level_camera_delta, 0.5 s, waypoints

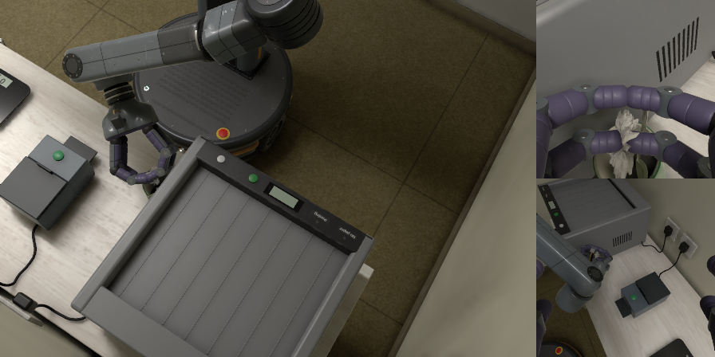R -437 744 678, 38 61 -69, -86 -3 -51, 151, tips 22 -87 176, 22 87 176, -22 87 176, -22 -87 176. L -171 1126 445, 36 44 -82, -92 28 -26, 0, tips 22 7 156, 22 -5 157, -22 -10 155, -22 9 154. Camera 1273, 6 92 38, 100 -6 0

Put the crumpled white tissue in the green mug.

R500500500 L501519500t500485489i500524483m500519487r500482488
